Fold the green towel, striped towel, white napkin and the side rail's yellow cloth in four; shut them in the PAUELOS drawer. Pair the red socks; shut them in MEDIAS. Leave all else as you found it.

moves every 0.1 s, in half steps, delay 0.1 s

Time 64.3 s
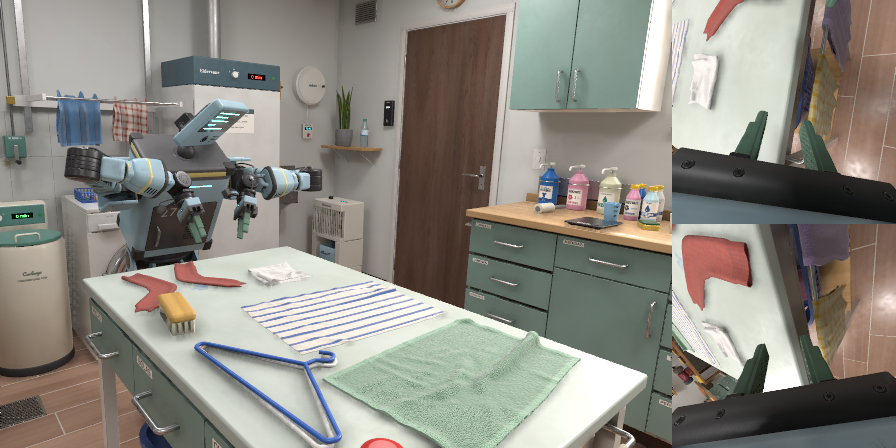C511 R390597645545580461450559564040e313535614 L421597670507576436450559564040e477554752

R493552519507494503500 L504548535519480487500
R493560519507498503500 L505558533520484490500e489510466
R493566519507498503500 L504564530519488491500e491514472
R494564517507498503500 L504564524517490492500
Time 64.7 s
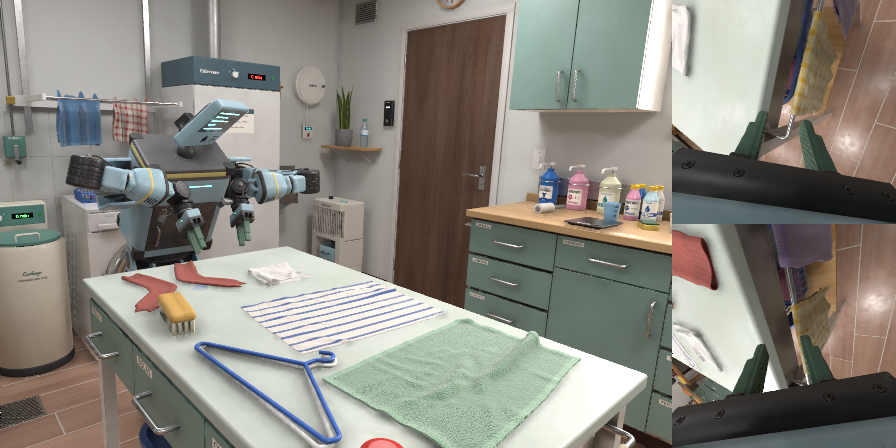C511 R389607649544583466447555565040e315540613 L422607677521582447447555565040e475555746

R494552513506500505500 L504554515514492493500
R497536507 L503538508511494496500
R498520504502500501500 L502520505
L499508502
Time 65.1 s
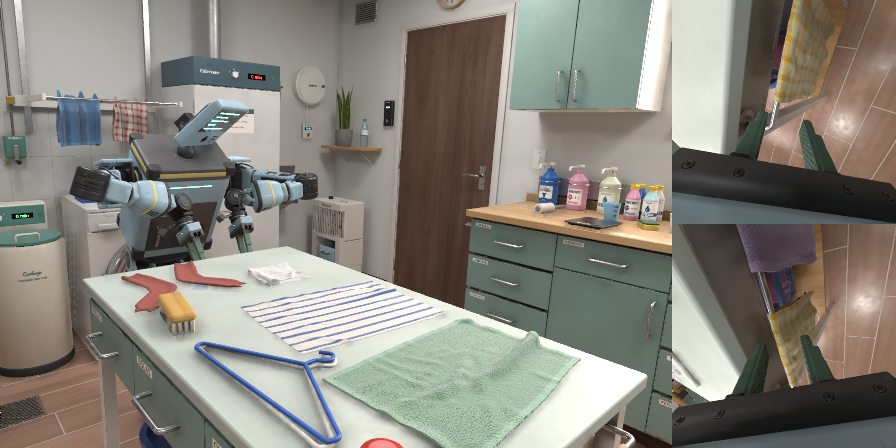C511 R388619652542586470445550567040e318548613 L422619680527587458445550567040e473560742

hold
hold
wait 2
R503504497498500499496 L502504496496500498496
R509508495495500496500 L502510490493502497500
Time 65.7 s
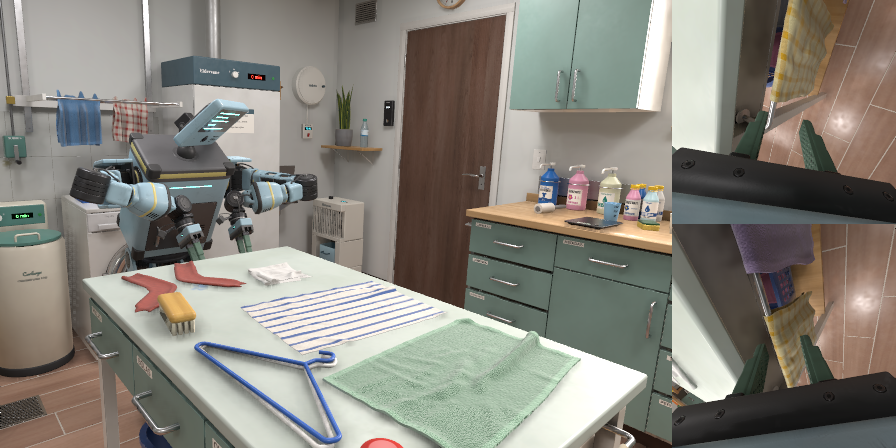C511 R388619652542586470445550567040e318548613 L422619680528586458445550567040e473561741

R512516492492500494500 L501516483490504498500
R514520489488502492500 L501520478486504498500
R517520488486502491500e522516504 L503522479484504497500
R517520488486500491500e523516506 L505520480485506495500
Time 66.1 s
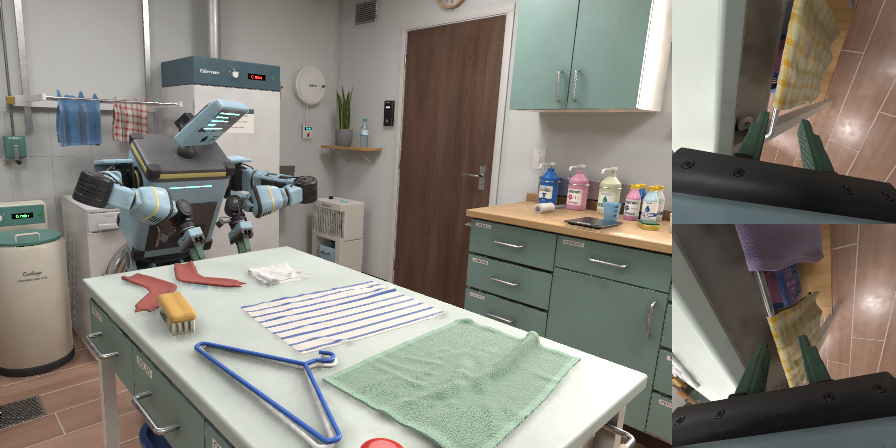C511 R390623650546581464448557564036e321552613 L423623676529582450448557563036e473565742

R515520487488500492500 L506520478485506495500
R515520487488502492500 L506520478484504497500
R513522486489502495500 L505522480487504499500
R515522487495500497500 L507522481492502498500
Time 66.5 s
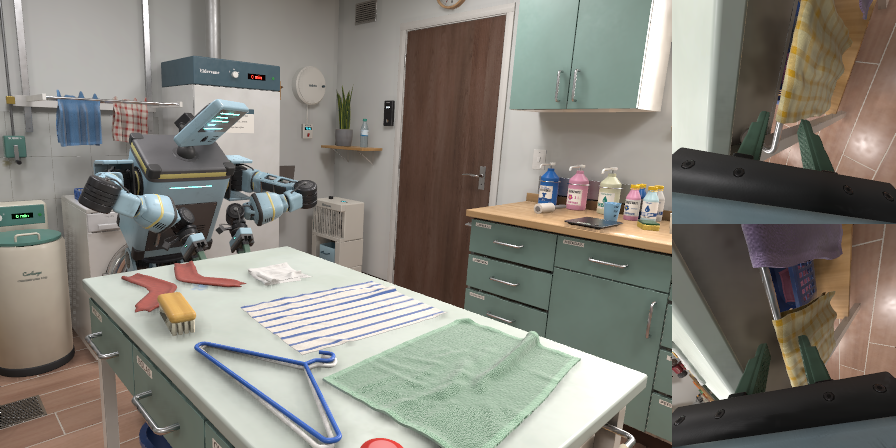C511 R394627647550575457452566558036e325556614 L424627672529575440451565558036e473570743

R513522486 L508522482
R512522484 L512522484
R512522484 L514522484
R514522484 L515520487e500500500
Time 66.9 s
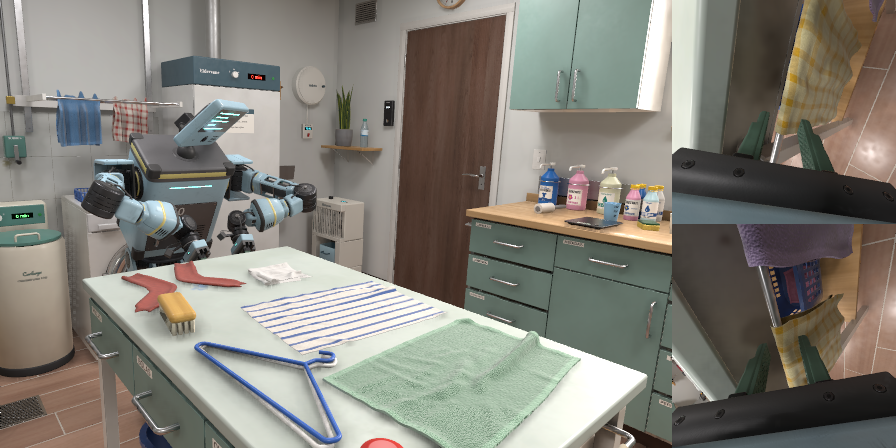C511 R397632644550574456452567557036e325559614 L426632668529573438452567557036e472572743

R510518487 L511516490
R506512492 L508512493
R503506495 L506508496
hold
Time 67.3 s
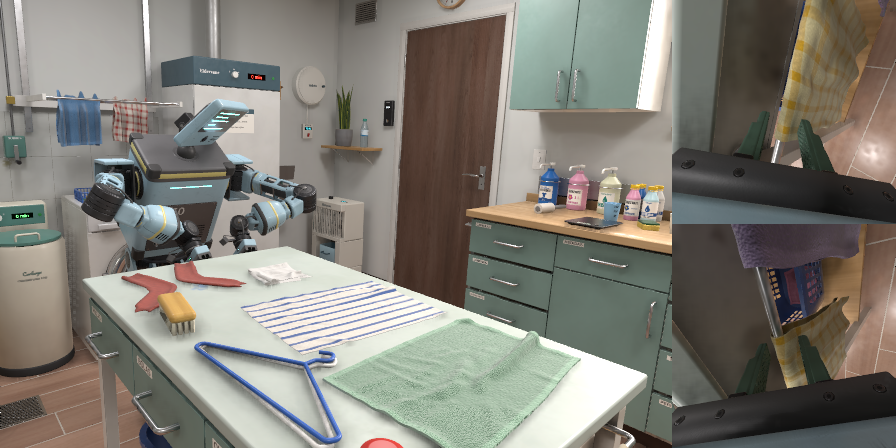C511 R399636641550574456452567557036e325561614 L429636666529573438452567557036e472573743

hold
hold
hold
hold
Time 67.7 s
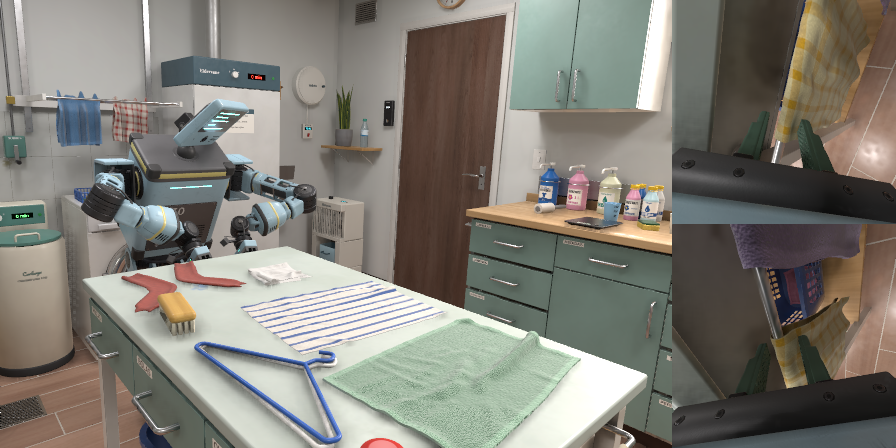C511 R399636641550574456452567557036e325561614 L429636666529573438452567557036e472573743

R500500500500500500497 L500498500500500500497
hold
L500500500500500500497
R500500500500500500497
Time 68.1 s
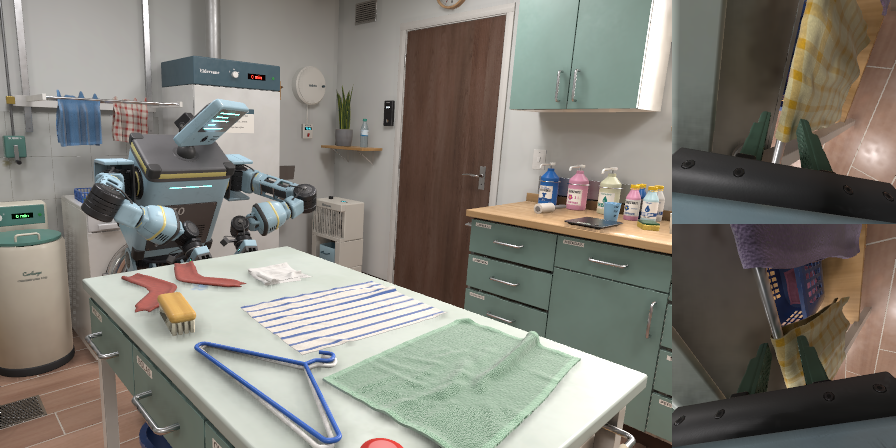C511 R399636641550574456452567557033e325561614 L429636666529573438452567557030e472572743

L500500500500500500497
R500500500500500500497
L500500500500500500497
R500500500500500500497
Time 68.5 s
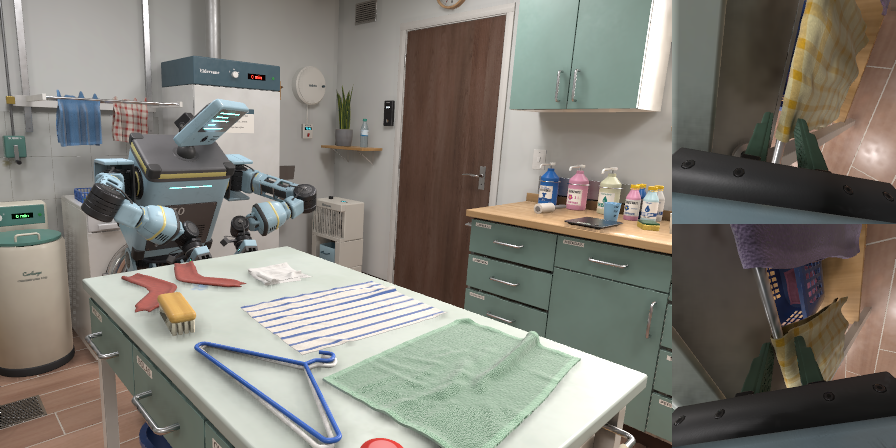C511 R399636641550574456452567557027e325561614 L429636666529573438452567557024e472572743

L500500500500500500497
R500500500500500500497
L500500500500500500497
R500500500500500500497
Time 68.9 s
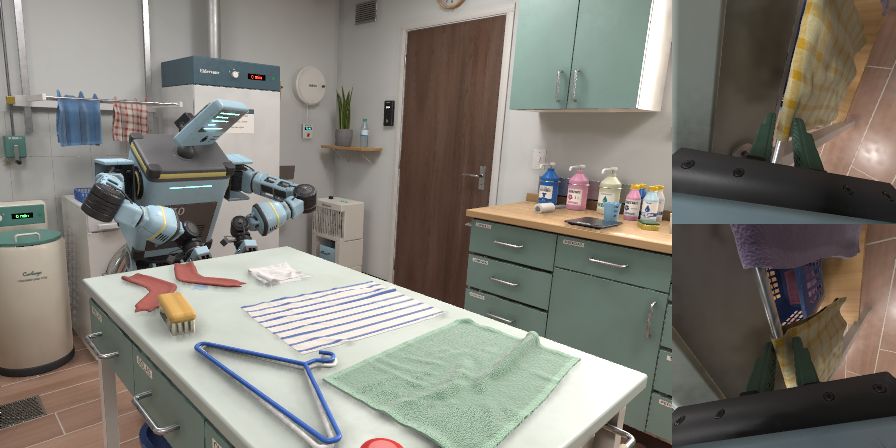C511 R399636641550574456452567557021e325561614 L429636666529573438452567557018e472572743

L500500500500500500497
R499500502500500500497
L500500500500500500497
R499502502500500500497
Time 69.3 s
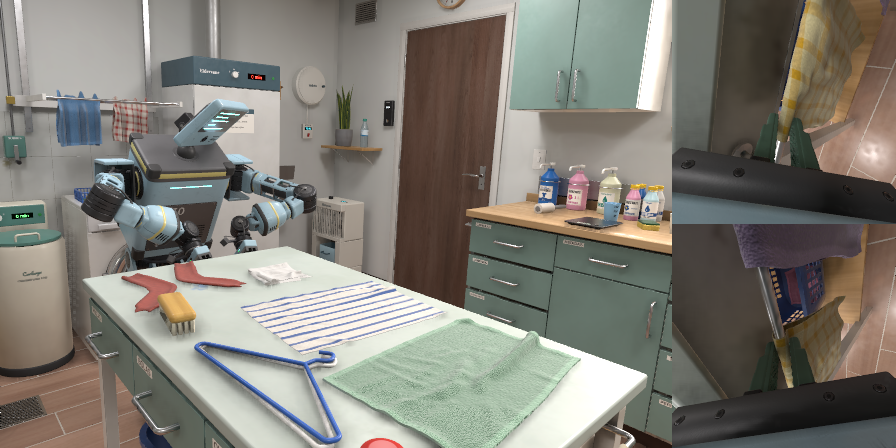C511 R399635641551574455453567557016e325561614 L429636666529573438452567557015e472573743

hold
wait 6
R498502504 L500498500
R497500505 L498496499
L497496501
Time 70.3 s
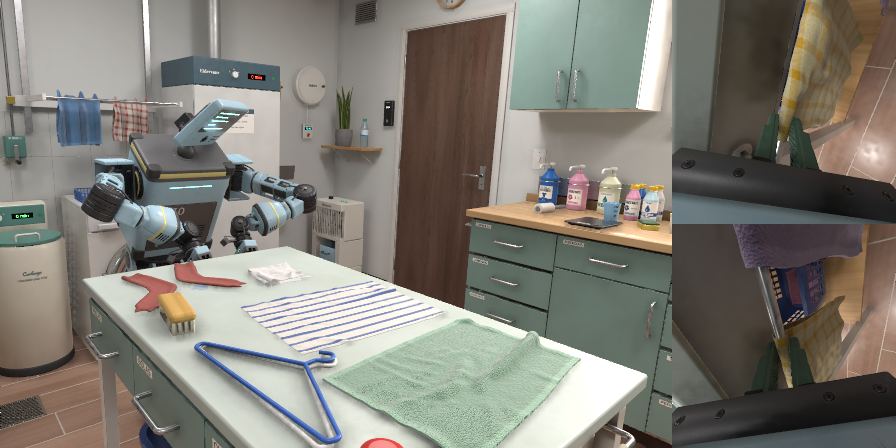C511 R399635641551573455453567557015e325561614 L429636666529573438452567557014e472573743

R496498505
R495498506 L497494501
R495498506 L497494503
R497498507
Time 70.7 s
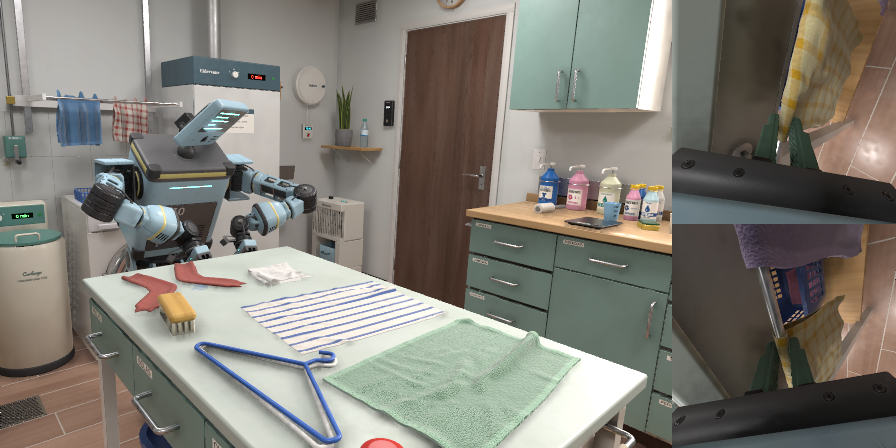C511 R399635641551573455453568557015e325561614 L428635666529573439452567557014e472572743

R497498507 L499494502
R497498507 L498494504
R495498506e504494502
R495498506e504494502 L499496502
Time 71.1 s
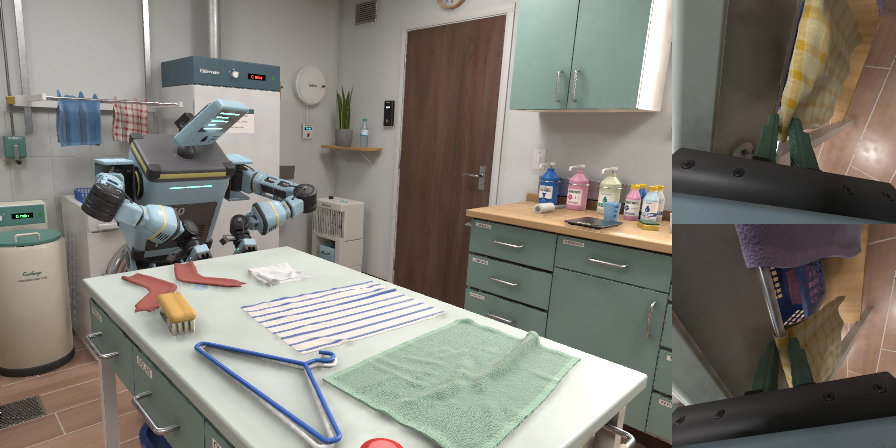C511 R398634641551573455453568557015e325561614 L428635667529573438452567557014e472572743

R495498506e502496501 L499494502
L497494503
R496500505
R496500505 L499496502
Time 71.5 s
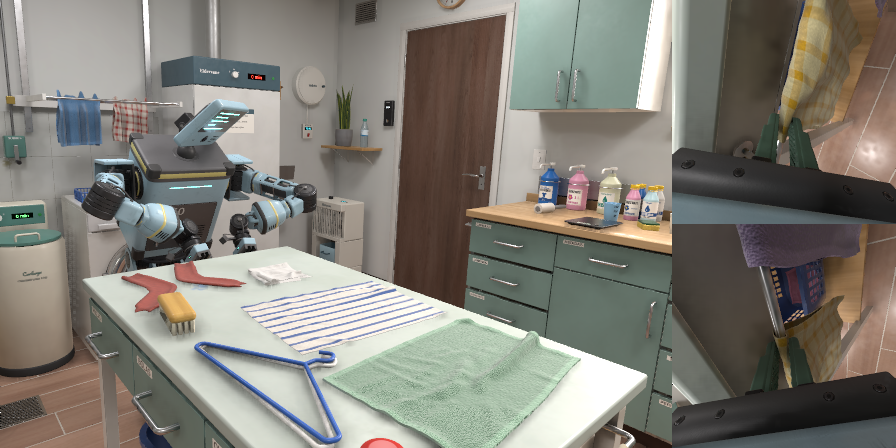C511 R398633642551573455453568557013e325559614 L427634667529573438452567557013e472572743

R498500504502500501497 L500498500500500500497
R498500504502500501496 L500498500500500500496
L500498500
R498500499502500501497 L500500500501500498497
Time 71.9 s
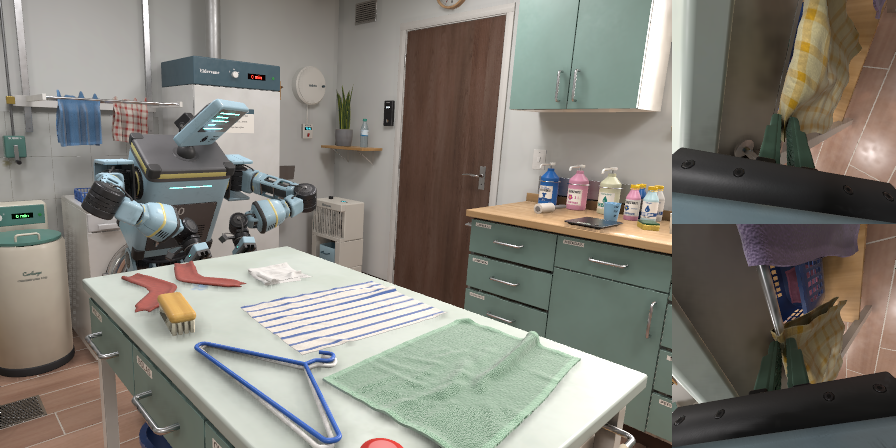C511 R397633643551574455453567557008e325559614 L427633668529573438452567557008e472572743

R497498501
R500498500500500500500 L499502502500500500500
L499500502
R499498502 L499498502
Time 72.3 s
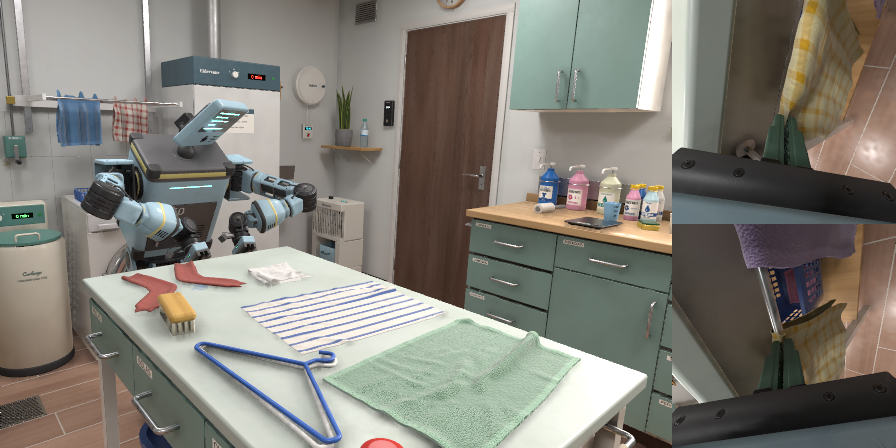C511 R397633643551574456453567557003e325559614 L427633668529573438452567557003e472572743

R499496502500500500496 L499498502500500500496
R499496502 L497498501
R499498502 L497498503
R499498502500500500509 L497498503500500500509
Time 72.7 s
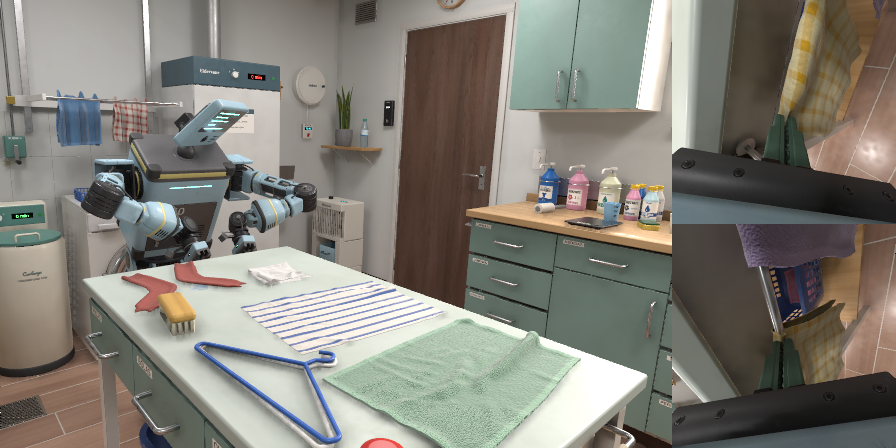C511 R397632643551574456452567557002e325559614 L427632668529573438452567557002e472571743

R499498502 L499498502
R498496504 L499498502
L499498502
hold
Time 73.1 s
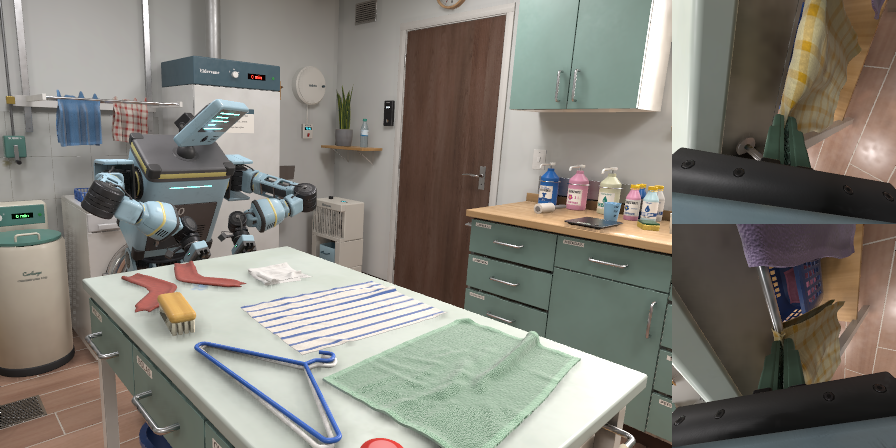C511 R397632644551574456452567557003e325558614 L426632669529573438452567557003e472571743

hold
hold
hold
hold
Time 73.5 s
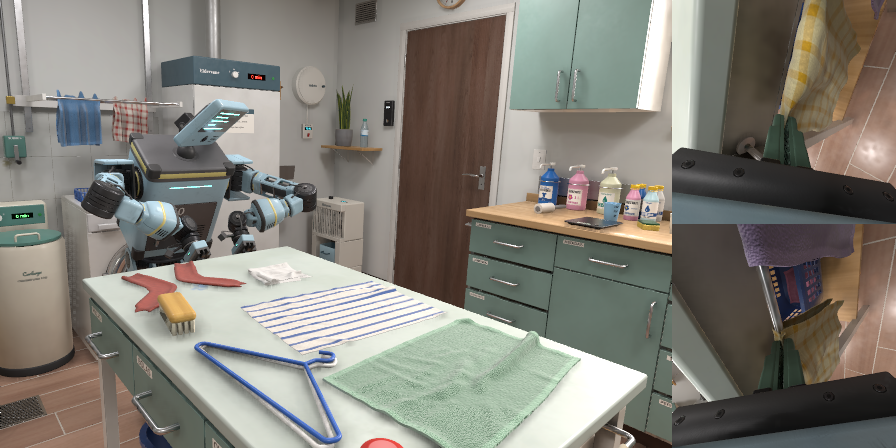C511 R396631644551574456452567557003e325558614 L426632669529573438452567557003e472571743

hold
hold
hold
hold
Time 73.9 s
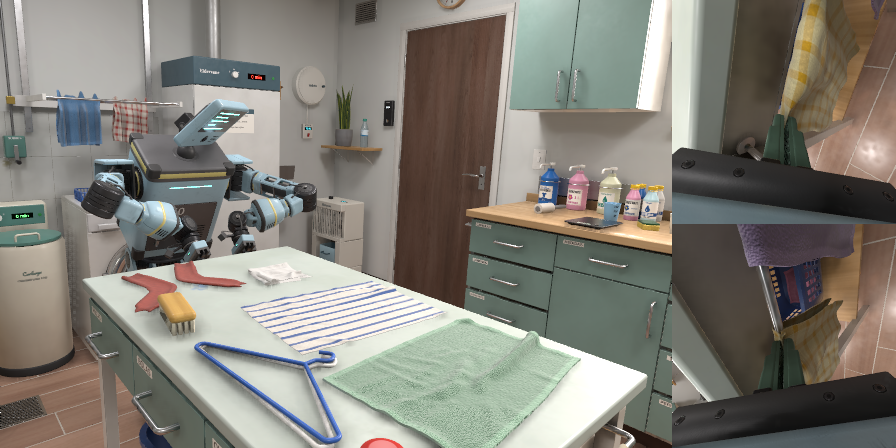C511 R396631644551574456452567557003e325558614 L426632669529573438452567557003e472571743

hold
R496490505502500501504 L496488505501502503504
R492478507503500503500 L494476508503502503500
R493462506505500504500 L497462507505500504500
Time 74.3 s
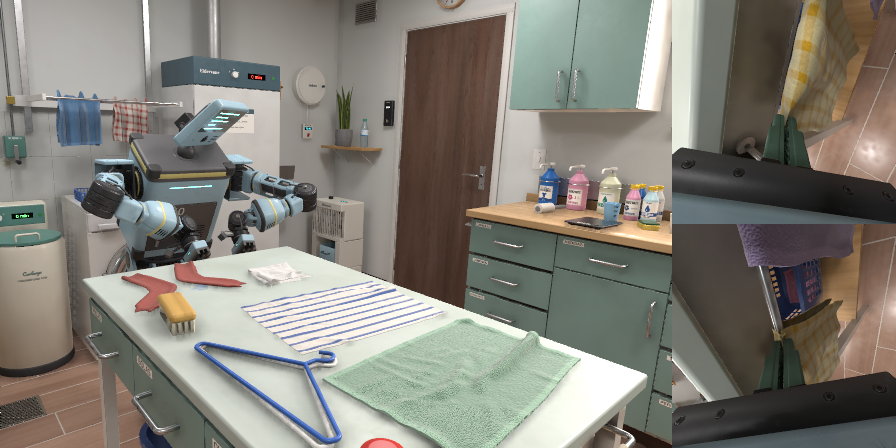C511 R396630645550575456452566558002e325557614 L426630670528574439452566558002e473570744

R495452502506500505500e490456498 L498450504506500505500e507458503
R497446501507502508500 L499446502508500506500e506450501
R499444502507502508500 L499446502510500507500
R499444502508500506500 L499444502508500506500
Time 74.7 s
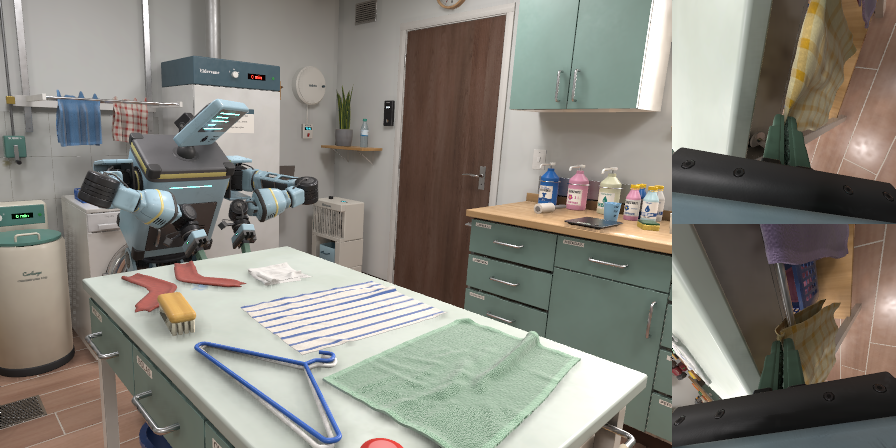C511 R395621645547578459450562561002e323549614 L425621670525577442450562560002e474563744

R500444500508500506500 L499444502506500505500
R500444500506500505500 L500444500506500505500
R500444500506500505500e486458507 L501446498508500506500
R500444500506500505500e482456505 L501444498506500505500
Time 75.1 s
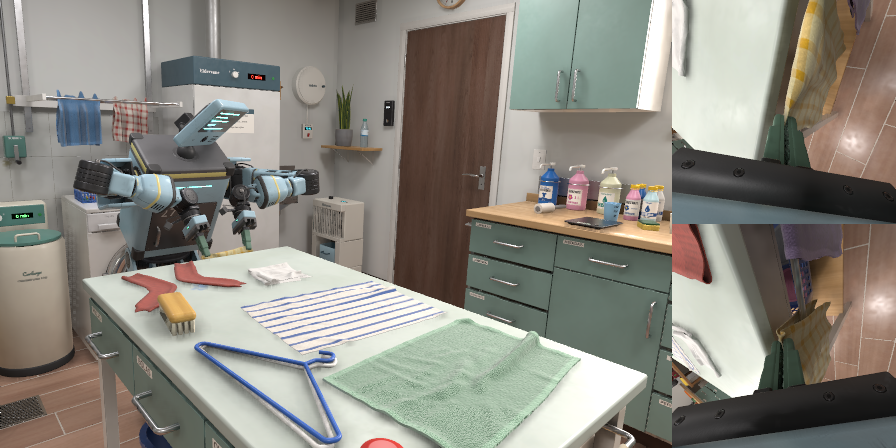C511 R395607645543583464447556564002e318539614 L425607670521582446447556564002e475553746

R500444500506500505500 L500444500506500505500
R503444499506500505500 L502444501506500505500
R501444498506500505500e491486505 L503446499506500505500e497460505
R501444498505500504500e486470507 L501444498
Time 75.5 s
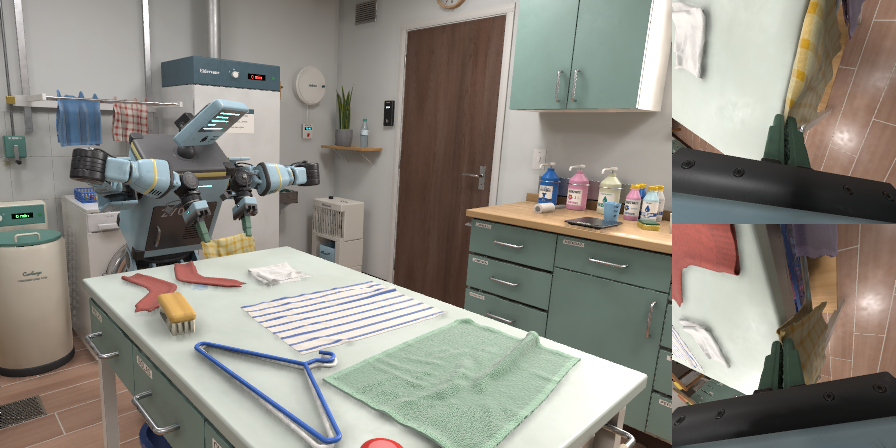C511 R395595645540586468445551566002e315532615 L425595670518585450445551567002e474545747

R501444498503500503500e488460512 L501442498504500502500
R503444499e491466511 L501444498504500502500
R503442497504500502500e491470511 L502444496503498503500
R503444497e491474509 L503444495503500503500
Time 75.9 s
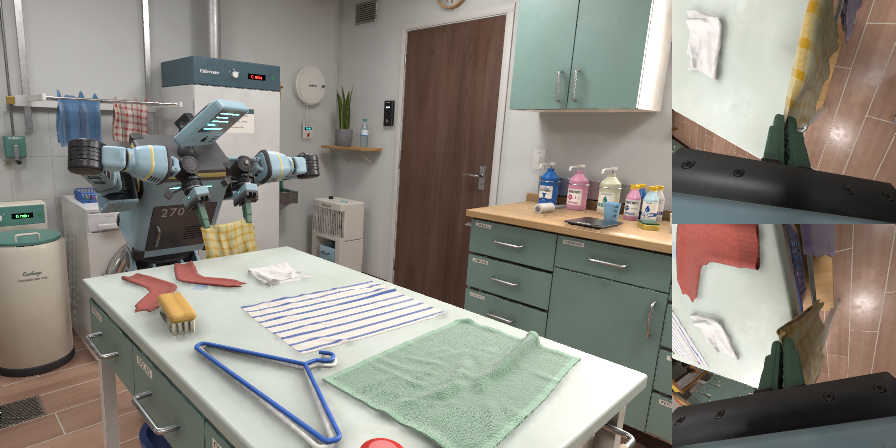C511 R396582645539587470444548567002e312525618 L426582670516586452444548568002e473537748

R504446495503500503500 L503444497504500502500
R504444495 L503444497504500502500
R504444495503500503500 L504444495
R504444495504500502500 L505444494503500503500
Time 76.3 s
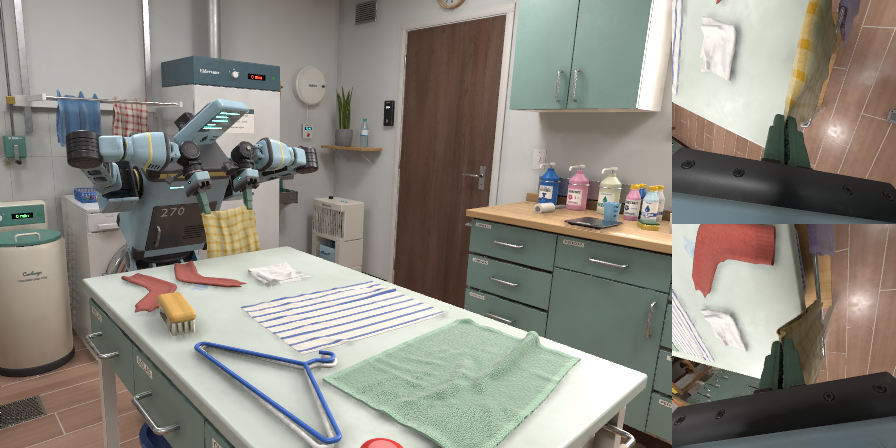C511 R396572644537588472443546568002e311521619 L426572669515588454444546569002e472533748

R508446493504500502500 L506446492
R513448486e511504501 L511448485504500502500
R518454480501500503500 L519454478504500502500
R525464470 L527464471e491486491
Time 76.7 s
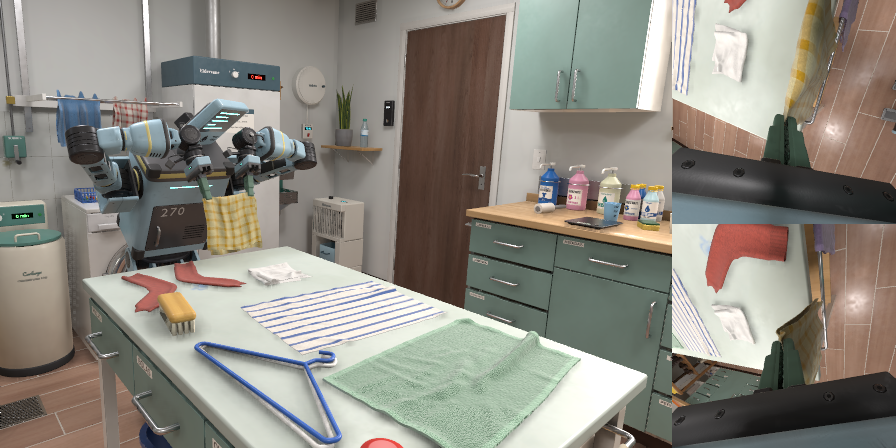C511 R398559642536590474442543569002e313519620 L428558667513589456443543570002e470528747

R532470464 L532470464e490486489
R535478461 L534478460
R537486458 L534484459
R537492458 L537492458
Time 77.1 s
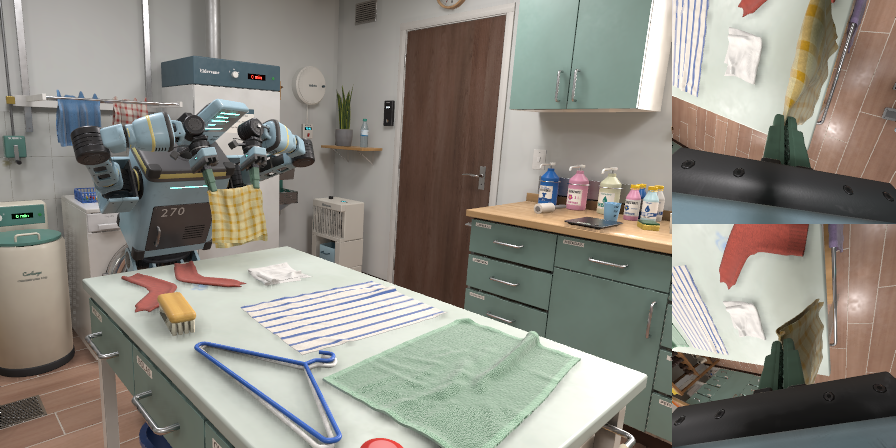C511 R404553635535590474442542569002e316519621 L434553660513589457443542570002e468526745

R537494458 L537496458
R537496458 L537498458
R538500456 L535500457
R538506456 L538504456e489500477
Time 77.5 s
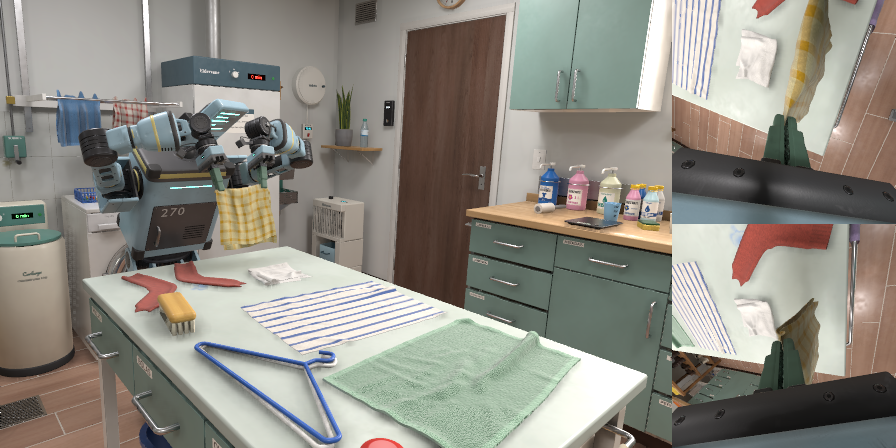C511 R412552626535590474442542570002e321520622 L442552651513589457443542570002e467527740

R537508458 L535508457
R537508458 L537508458
R537508458 L536510459
R537510458 L537510458
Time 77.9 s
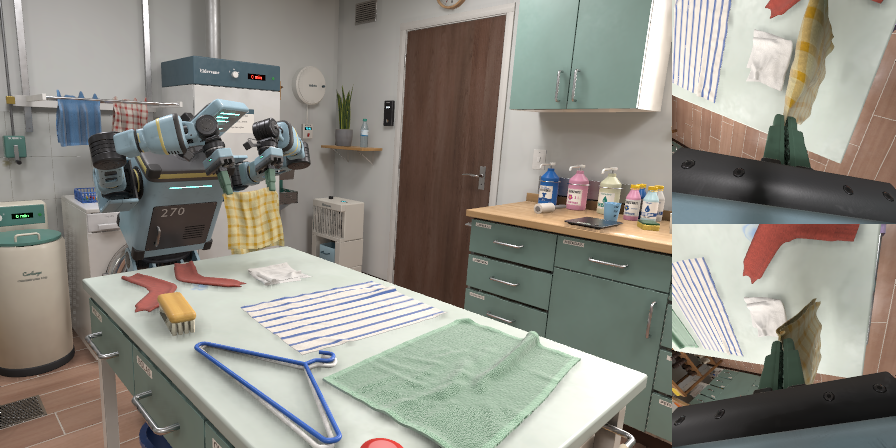C511 R421553615534590474442542570002e330523623 L452553640513589457443542570002e464529733

R537512458 L535512457
R536514459 L535514457
R534514460 L534514460
R528512467 L526512468
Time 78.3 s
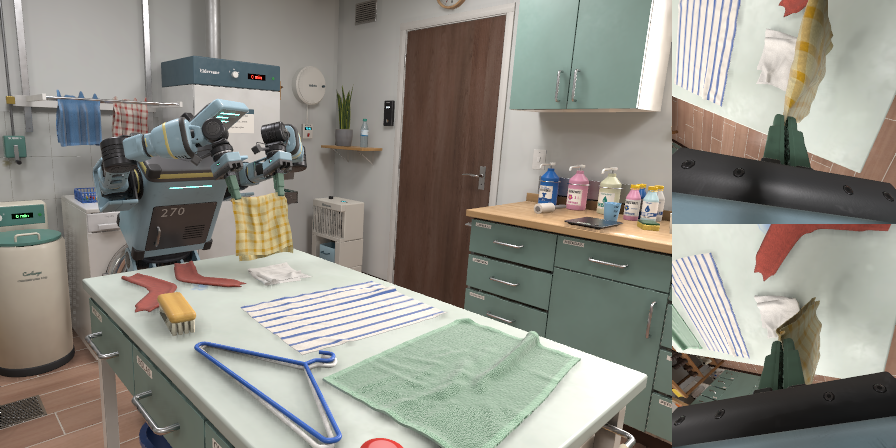C511 R429556606534590474442542570002e338527626 L460556631513589456443542570002e460532726

R520508476 L519508478
R509504489 L509504489
L502500496
hold
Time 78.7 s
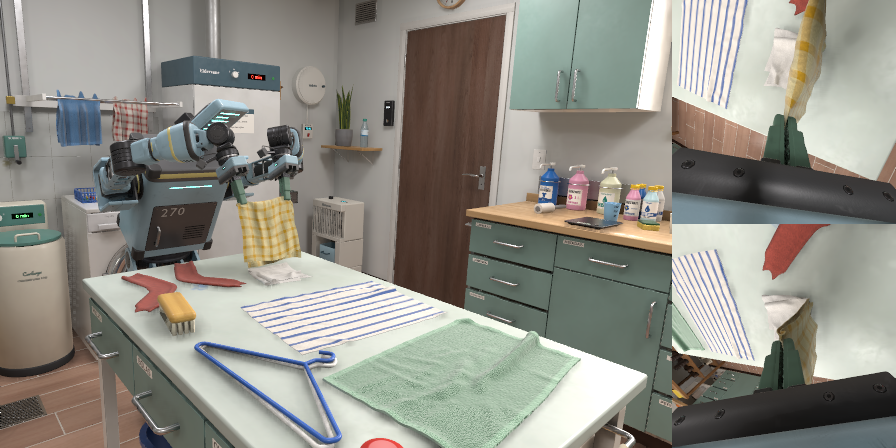C511 R433558602535590474442542570002e341528627 L463558627513589456443543570002e458533724

hold
L500500500502500501500
hold
hold
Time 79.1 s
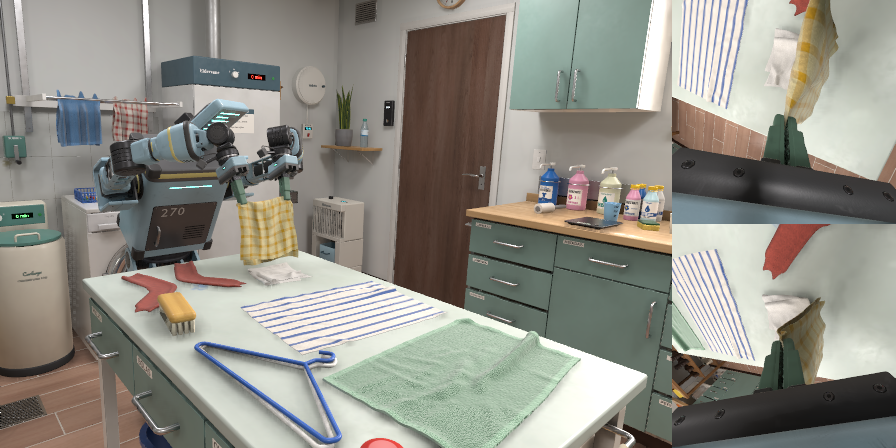C511 R433558602535590474442542569002e341528627 L463558627513589457442542570002e458532723

hold
hold
hold
hold
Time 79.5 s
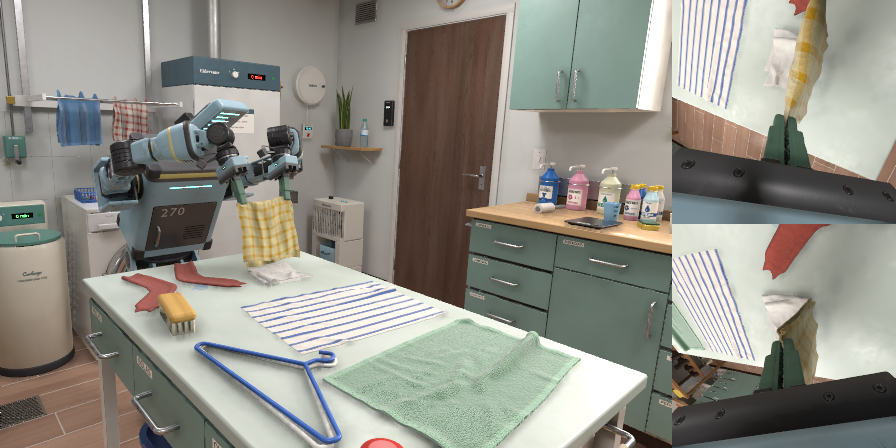C511 R433558602535590474442542569002e341528627 L463558627513589457443542570002e458532723

hold
hold
hold
hold
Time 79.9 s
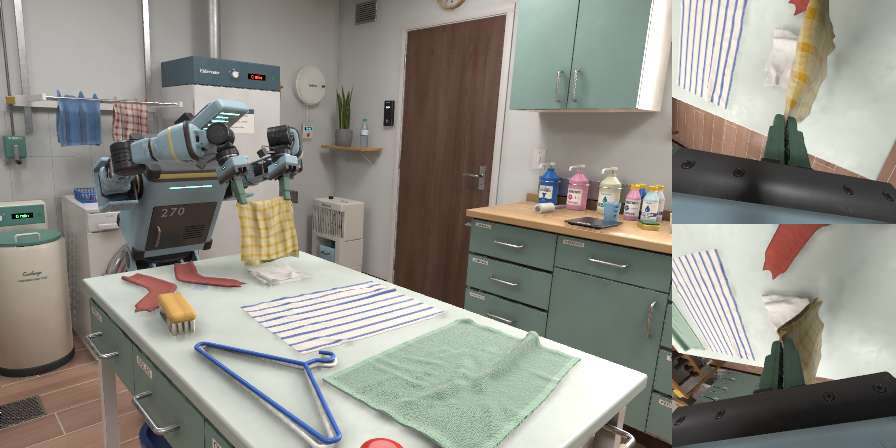C511 R433558602535590474442542570002e341528627 L463558627513589457443542570002e458532723

hold
hold
hold
hold
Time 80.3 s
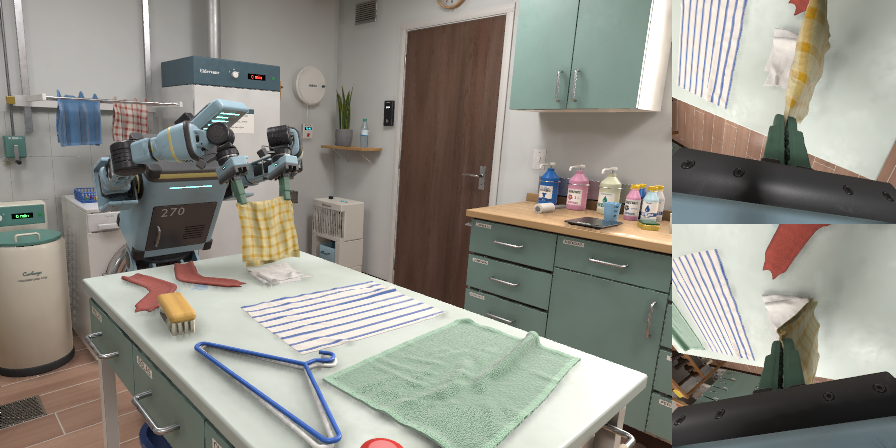C511 R433558602535590474442542570002e341528627 L463558627513589457443542570002e458532723

hold
hold
hold
hold
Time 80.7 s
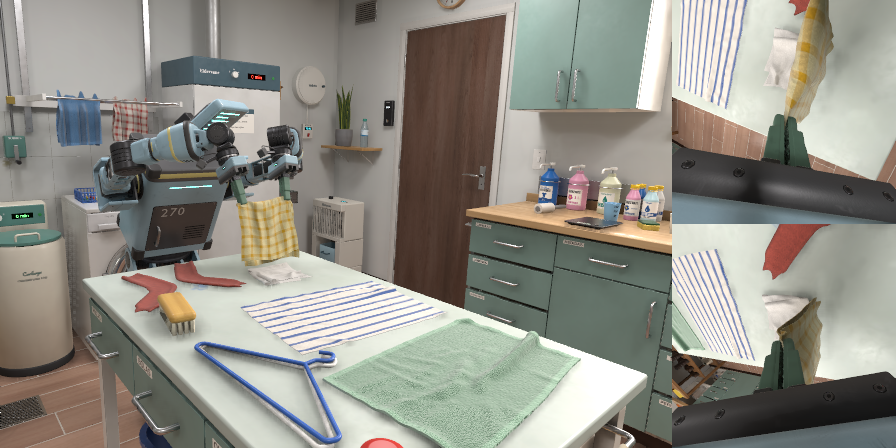C511 R433558602535590474442542570002e341528627 L463558627513589457442542570002e458532723

hold
hold
hold
R497504505501500498500 L497504505498500499500
R493510510499500497500 L493510510e512498517
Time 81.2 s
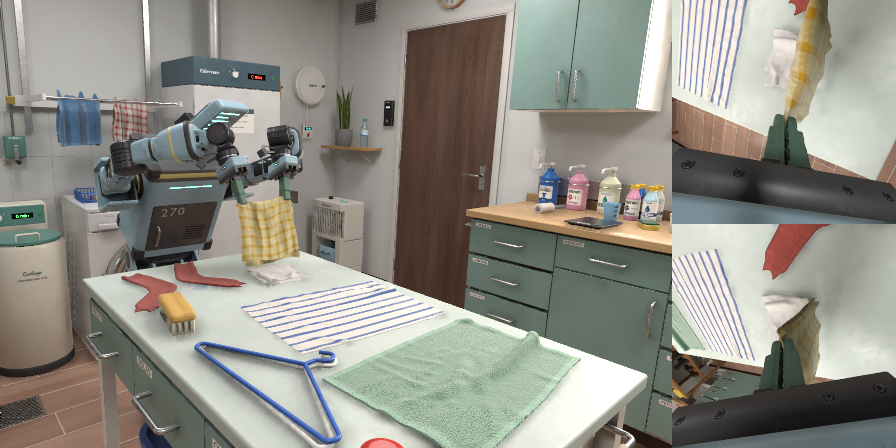C511 R433558602535590474442542570002e341528627 L463558627513589457442542570002e458532723

R489516515e475498488 L488516516498500499500
R485520519499500497500 L485520519499500497500
R484522521497500497500 L485524522499498497500
R484528521 L485526519498500499500
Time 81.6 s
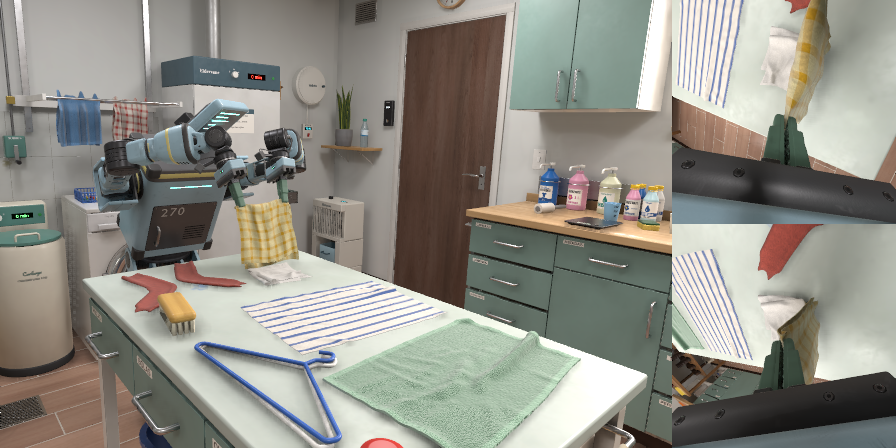C511 R430561605537589472443545569002e334528623 L460561630515588455443544569002e462533729

R485526519498500499500 L485524519496500498500
R485524519499500497500 L484526521
R484524521497500497500 L484526521496500498500
R485524519497500497500 L485524519497500497500
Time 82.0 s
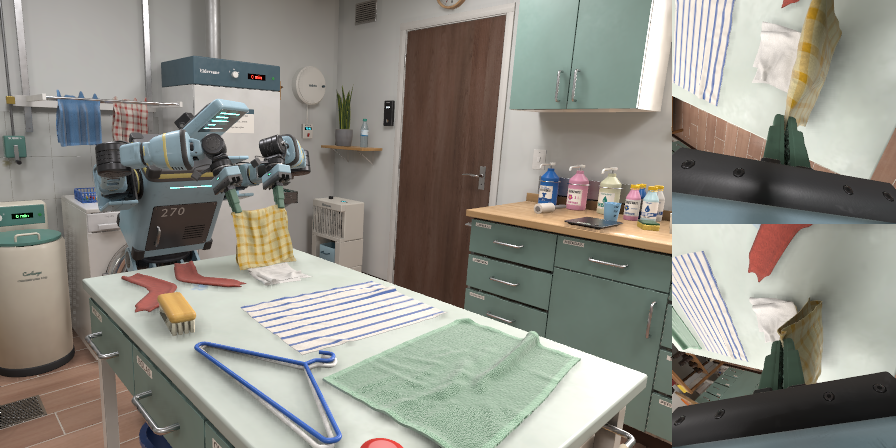C511 R427567610539588471444547568002e330530621 L457567635516587454443547568002e466536734

R485524519496500498500 L485524519497500497500
R485526519496500498500 L485526519497500497500
R485526519497500497500 L486526520496500498500
R485526519497500497500 L486526520496500498500
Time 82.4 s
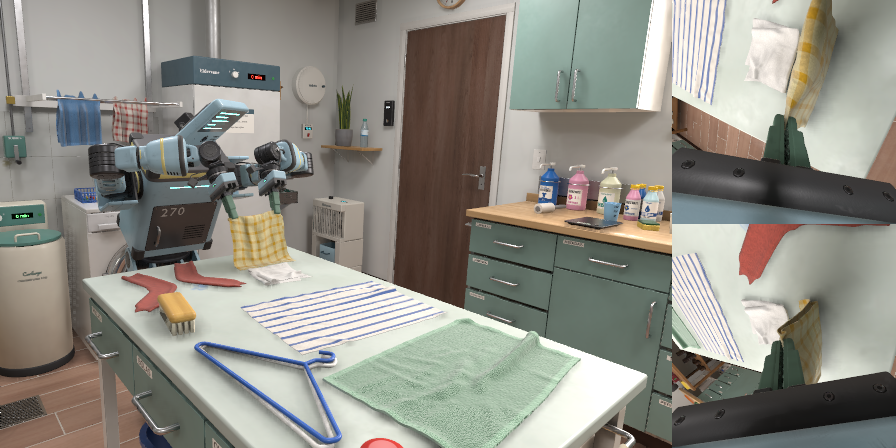C511 R423572614540586468445551567002e326531618 L453572639519585451445550567002e469539738

R485526517496500498500 L485524517497500497500
R486526520496500498500 L485524517497502497500
R485526519497500497500 L485526519496500498500
R485526519497500497500 L486528520496500498500
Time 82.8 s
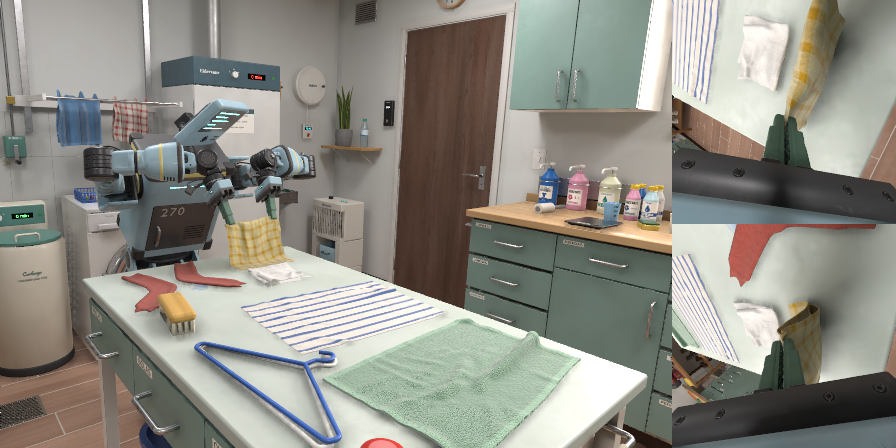C511 R420578618542584466446554565002e323533617 L450578643520584449446553565002e471541741

R485526517496500498500 L485526519497500497500
R485526517496500498500 L485524517495500496500e507502514
R485526519496500498500 L487526518
R485526519497500497500 L486524520496500498500
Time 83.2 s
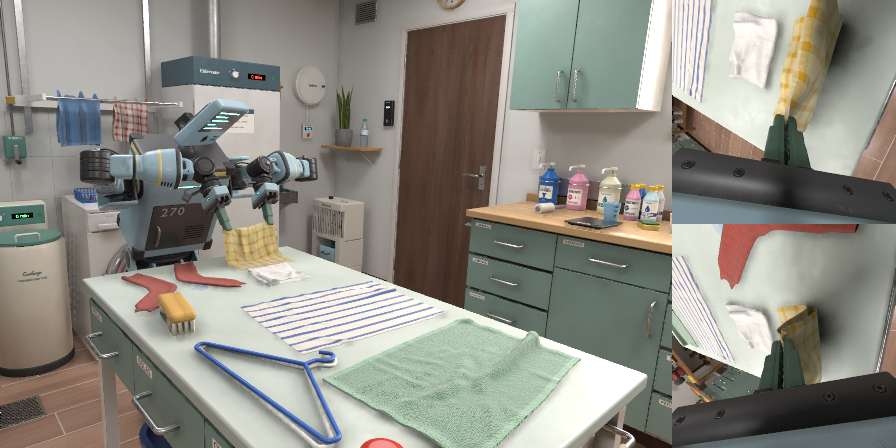C511 R417583622544582464447556564002e321535616 L447583647522581446447556564002e473543744

R485526519497500497500 L485528519497500497500
R487526518495500496500 L485526517495500496500
R487526518e498504499 L485526517
R485526519496500498500 L486526520496500498500
